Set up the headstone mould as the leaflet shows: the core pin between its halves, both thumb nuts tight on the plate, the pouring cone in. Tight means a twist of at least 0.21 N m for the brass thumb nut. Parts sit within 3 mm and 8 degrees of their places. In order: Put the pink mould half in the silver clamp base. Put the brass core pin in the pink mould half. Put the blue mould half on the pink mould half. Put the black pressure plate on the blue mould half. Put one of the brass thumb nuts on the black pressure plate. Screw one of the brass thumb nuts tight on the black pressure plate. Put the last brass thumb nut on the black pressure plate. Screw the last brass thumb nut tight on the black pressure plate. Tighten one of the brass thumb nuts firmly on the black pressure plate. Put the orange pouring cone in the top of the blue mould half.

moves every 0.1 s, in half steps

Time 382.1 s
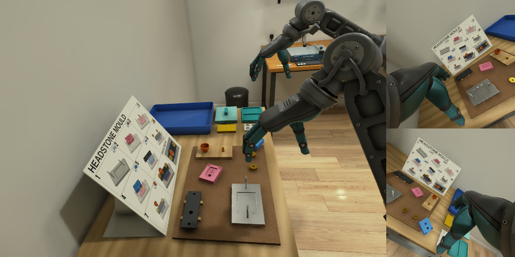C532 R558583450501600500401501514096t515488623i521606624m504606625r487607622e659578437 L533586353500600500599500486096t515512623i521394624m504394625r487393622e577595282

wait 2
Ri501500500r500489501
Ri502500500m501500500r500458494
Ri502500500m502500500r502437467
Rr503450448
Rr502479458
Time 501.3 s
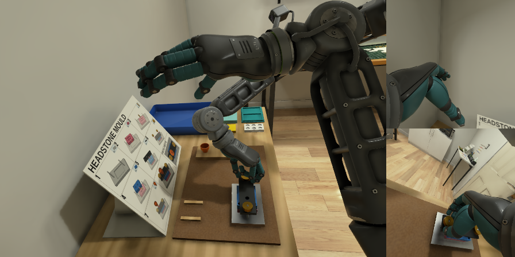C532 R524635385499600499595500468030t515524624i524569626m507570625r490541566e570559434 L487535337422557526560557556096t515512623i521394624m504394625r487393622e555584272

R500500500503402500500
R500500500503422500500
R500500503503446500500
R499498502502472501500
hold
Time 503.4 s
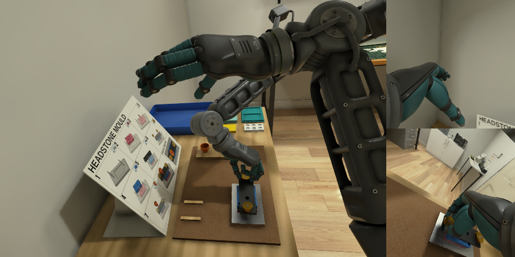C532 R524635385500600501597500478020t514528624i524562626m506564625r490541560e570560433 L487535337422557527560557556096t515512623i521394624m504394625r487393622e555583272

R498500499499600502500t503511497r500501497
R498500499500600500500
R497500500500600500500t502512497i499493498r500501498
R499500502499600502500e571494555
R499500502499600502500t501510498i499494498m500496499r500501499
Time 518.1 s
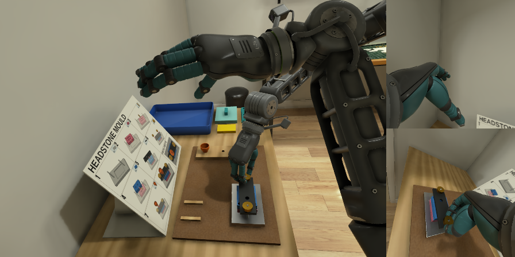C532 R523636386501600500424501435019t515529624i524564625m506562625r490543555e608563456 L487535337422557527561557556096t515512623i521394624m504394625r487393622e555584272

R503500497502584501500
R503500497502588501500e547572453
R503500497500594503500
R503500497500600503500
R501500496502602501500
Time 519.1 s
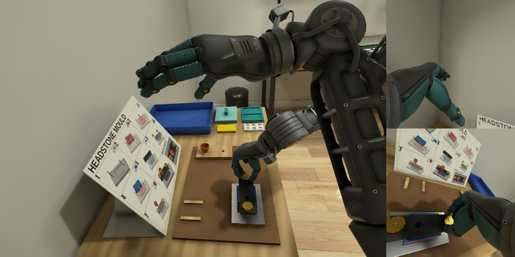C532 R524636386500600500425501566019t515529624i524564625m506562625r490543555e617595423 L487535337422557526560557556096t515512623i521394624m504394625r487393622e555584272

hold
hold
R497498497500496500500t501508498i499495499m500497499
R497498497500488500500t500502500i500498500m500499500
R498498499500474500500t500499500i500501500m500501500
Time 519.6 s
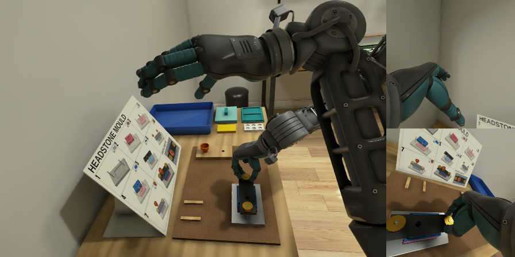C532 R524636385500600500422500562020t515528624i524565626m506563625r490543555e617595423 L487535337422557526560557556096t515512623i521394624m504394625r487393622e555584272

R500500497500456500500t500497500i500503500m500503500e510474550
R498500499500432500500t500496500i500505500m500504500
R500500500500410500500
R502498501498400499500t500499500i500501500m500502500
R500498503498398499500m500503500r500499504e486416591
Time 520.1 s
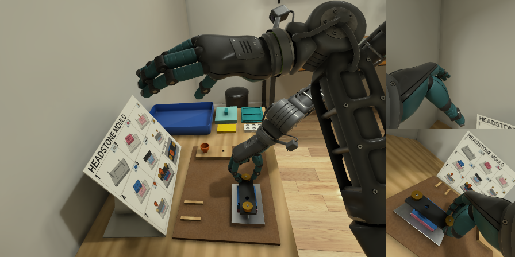C532 R524636385501600501400501494029t515524624i524569626m506567626r490543555e619583442 L487535337422557527560557556096t515512623i521394624m504394625r487393622e555584272

R499498502497404500500i499500500r500499505
R497498503497412500500r500499505
R499500502499416502500t500499500m501501500r500499506
R497500503499420502500r500499505e450442528
R497500503498424499500r500499504e442448519
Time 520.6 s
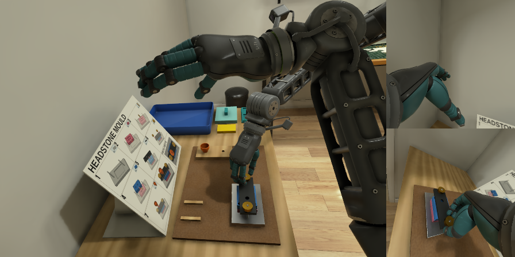C532 R524636385500600501434500425030t515524624i523569626m506570626r490541565e610565455 L487535337422557526560557556096t515512623i521394624m504394625r487393622e555584272

R497498503500422497500e438458508
R499500502500416500500
R498500499500410500500
R500500497500404497500
R498498496500398497500
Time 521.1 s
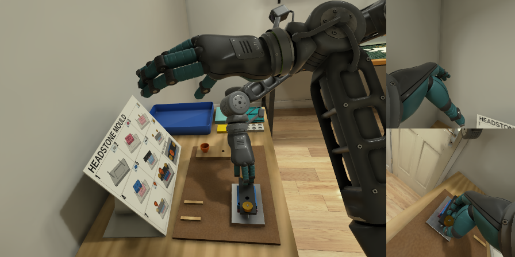C532 R523636386500600500509500400031t515524624i523569626m507570626r490540566e595562452 L487535337422557526560557556096t515512623i521394624m504394625r487393622e555584272

R498500499500396500500e420506449
R501500498500396500500
R500500500501398498500
R500500497504398498500e424486444
R500500500503396500500
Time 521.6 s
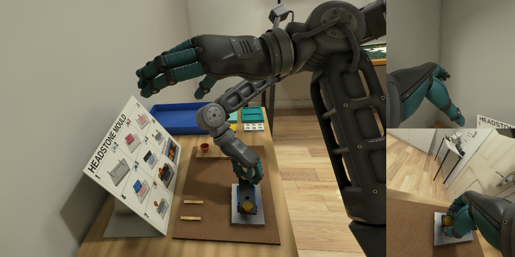C532 R523636385499600499586500450031t515524624i523569626m507570626r490540566e575562438 L487536337422557526560557556096t515512623i521394624m504394625r487393622e555584272

R500498503503396500500
R502500501503396500500e451482453
R500500500503410500500
R497498500503432500500
R500500500503458500500e482484487
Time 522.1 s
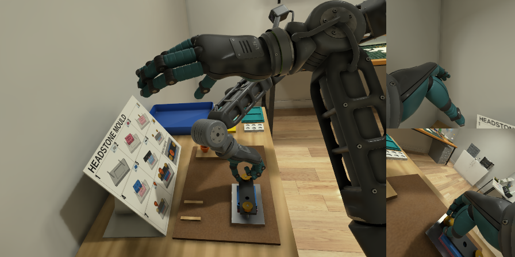C532 R523636385500600499598500521031t515524624i523569626m507570626r490540566e565558428 L487535337422557526560557556096t515512623i521394624m504394625r487393622e555584272

R500500500503480500500
hold
R500500500500500500500
hold
Rt500505500i500495500m500494500
hold
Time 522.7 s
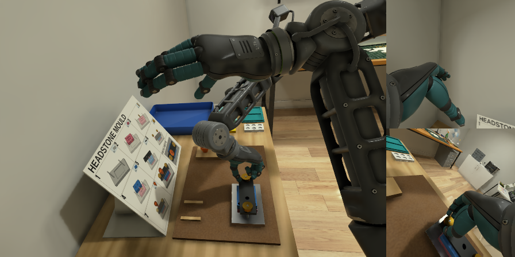C532 R523636385500600500596500530029t515525624i523568626m507569626r490540566e563556428 L487535337422557526560557556096t515512623i521394624m504394625r487393622e555584272

Rt500505500i500494500m500494500
Rt500501500i500494500m500499500
R500500500500512500500t500504499i500498499m500497499
R500500500500534500500t501509497i499496498m499495497r500500498
R500500500500562500500r500500497
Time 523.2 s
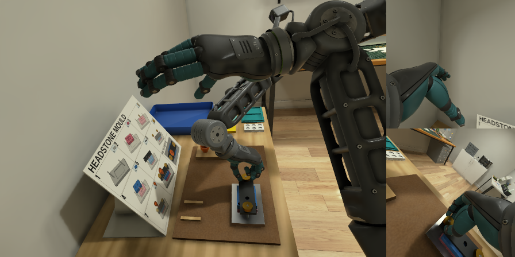C532 R524636385500600500599500513020t514528624i524564625m506564625r490540565e564557428 L487535337422557526560557556096t515512623i521394624m504394625r487393622e555584272

R499500502500584500500m500496499
R499500502500596500500t502509498i499495499r500500497
R499500502499600502500t503511498i499494499m500496499r500500497e547508550
R500500503499600502500t503512497i499493498m500495498
R500498503500600500500r500501497
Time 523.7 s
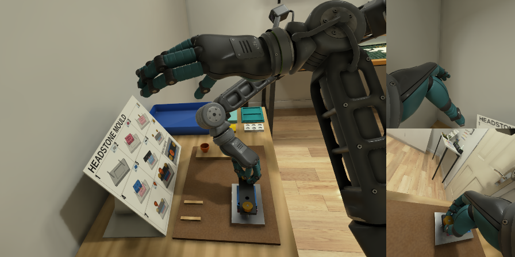C532 R523636385500600500573500431019t514529624i524564625m506563625r490540560e575560439 L487535337422557527561557556096t515512623i521394624m504394625r487393622e555584272

R500500503500602500500
R500500503499602502500r500501497e573494559
R500498503499602502500
R500498503499600502500
R500498503499596502500i499492498r500501499
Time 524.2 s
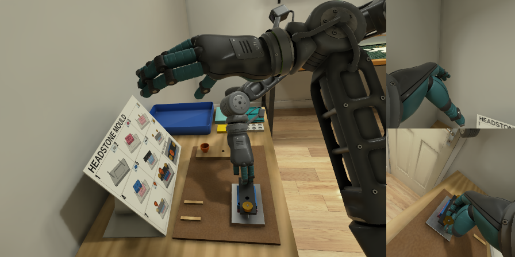C532 R523636386500600501489501401019t514530624i524565625m507563625r490542557e593559453 L487535337422557527561557556096t515512623i521394624m504394625r487393622e555584272

R502498501499586502500
R502498501499580502500e550496521
R503498500499576502500e556520508
R503498497499576502500e562546492
R503500497502578501500e562560479
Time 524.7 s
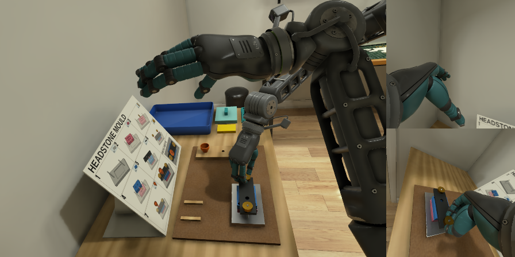C532 R524636386501600500430500428019t514529624i524564625m507563625r490543556e607562457 L487535337422557527561557556096t515512623i521394624m504394625r487393622e555584272

R501500498502582501500
R501498498502584501500t505512497r500501499
R501498498500590503500
R503500497500598503500
R501500496502602501500
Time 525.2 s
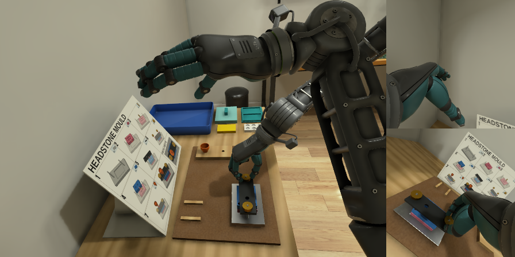C532 R524636386500600499401500510019t515529624i524564626m507563625r490543555e617579446 L487535337422557526561557556096t515512623i521394624m504394625r487393622e555584272

R500498497502600501500
R500498497502588501500
R500498497502572501500
R500498497501544498500
R500498497501518498500
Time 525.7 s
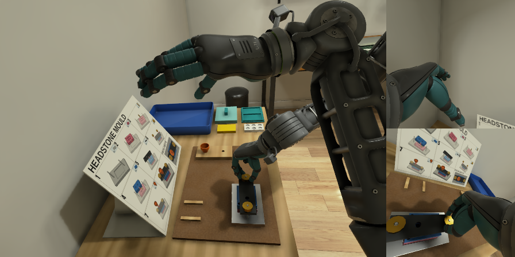C532 R524636385500600499425501566019t515529624i524564626m507563625r490543555e616594425 L487535337422557526560557556096t515512623i521394624m504394625r487393622e555584272

hold
hold
hold
hold
R498498496500496500500t501507499i499495499m500498500
R498498496500490500500t500501500i500499500m500499500
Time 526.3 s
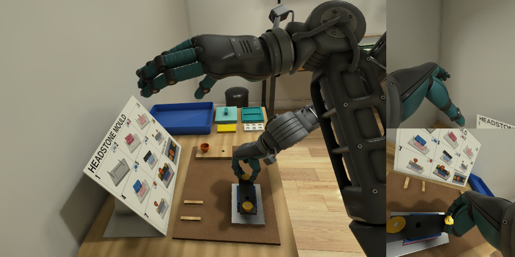C532 R524636385500600500425500566020t515529624i524565626m507563625r490543555e615594425 L487535337422557526560557556096t515512623i521394624m504394625r487393622e555584272

R498500496500474500500t500498500i500502500m500502500
R500500497500456500500t501496500i500504500m500504500
R500500500500428500500e512452578
R500500500500406500500i500503500
R502498504500396500500m500501499
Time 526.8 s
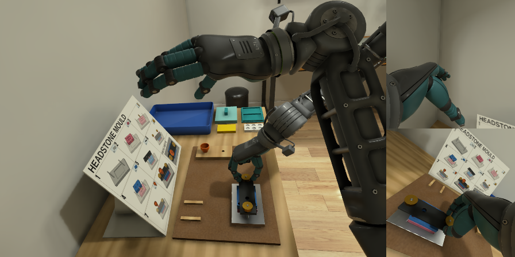C532 R524636385500600501401500511028t516525624i524569626m506567625r490543555e617585439 L487535337422557527560557556096t515512623i521394624m504394625r487393622e555584272

R502498501498394499500t499499500m500502500r500498504
R500500503498402499500r500497506
R499500504497412500500r500498506
R497498503497418500500r500499505e455434538
R497498503498422499500r500500504e440432531
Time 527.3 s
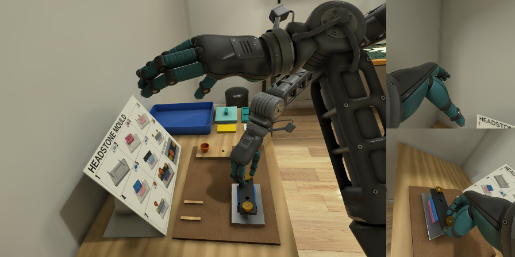C532 R524636385500600501426501433030t515524624i524570626m506569625r490540563e611566455 L487535337422557526560557556096t515512623i521394624m504394625r487393622e555584272

R496498505500424500500r500500503e438440518
R498500506500424500500r500500502
R497500503498420499500
R498500499498416499500r500500501
R498498499498406499500
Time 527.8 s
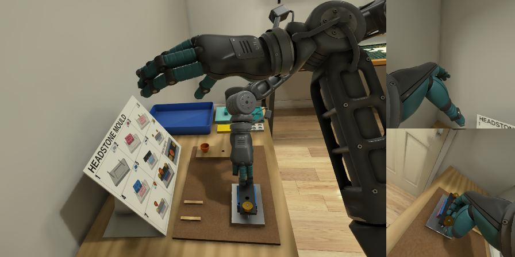C532 R524636386500600500491500400030t515524624i524570626m506569625r490540566e597559455 L487535337422557526560557556096t515512623i521394624m504394625r487393622e555584272

R500500500500398500500
R498500499500394500500e419506447
R498500499501392498500
R497498500503392500500
R500500500503392500500e424488441
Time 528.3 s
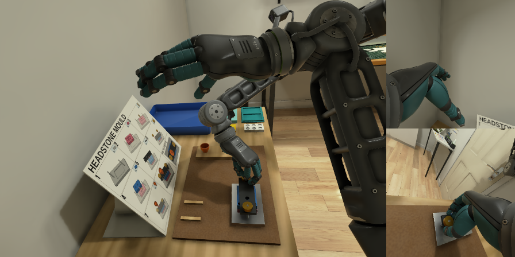C532 R523636385499600499577500437030t515524624i524570626m506569625r490541566e578561441 L487535337422557526560557556096t515512623i521394624m504394625r487393622e555583272

R500502500503392500500
R497500503503396500500
R499500502503418500500e461484462
R502500501504442501500
R500500503504470501500
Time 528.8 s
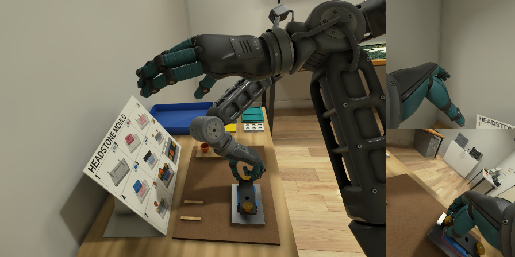C532 R523636386500600500600500506030t515524624i524570626m506569625r490541566e566557430 L487535337422557526560557556096t515512623i521394624m504394625r487393622e555584272

R500500500503490500500
R500500500500498500500
hold
hold
Rt500505500i500493500m500495500
hold
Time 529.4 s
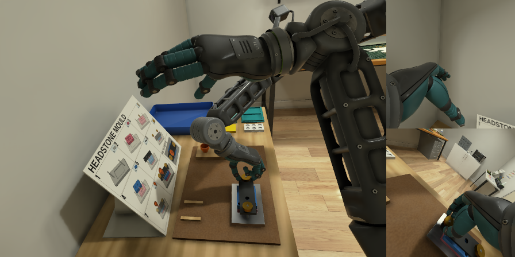C532 R523636386500600500600500507028t515525624i524568626m506568625r490541566e565557430 L487535337422557526560557556096t515512623i521394624m504394625r487393622e555584272

Ri500493500m500495500
Rt500499500i500498499m500494500
Rt500504499i499496499m500498499
Rt501509498i499494498m500497498r500500498
R497500500t501513497i499494498m500496497r500500497
Rt501510498m500497499
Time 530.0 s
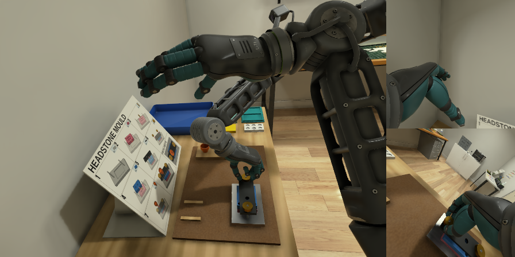C532 R524636386500600500600500507020t515528624i524563626m507564625r490541564e565557429 L487535337422557526560557556096t515512623i521394624m504394625r487393622e555584272

R500500500500504500500r500500497
R500500500500524500500m499496499r500500497
R498498499500546500500
R500500500500568500500r500501497
R500500500500584500500m500496498
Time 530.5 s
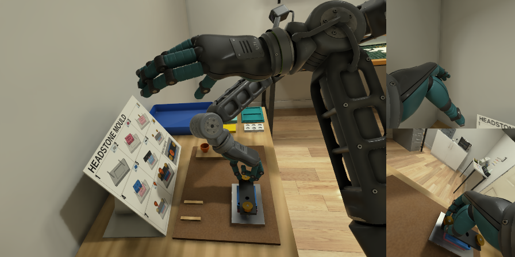C532 R523636385500600500597500476020t514529624i524564625m506564625r490541560e568559433 L487535337422557526560557556096t515512623i521394624m504394625r487393622e555584272

R499498502500590500500t502510497i498493498r500501497e545506546
R499500502499590502500m500496498
R499500502499590502500t503511497m500495498r500501498
R499498502497590500500t503511497i499492498e563498553
R499498502497590500500r500501499
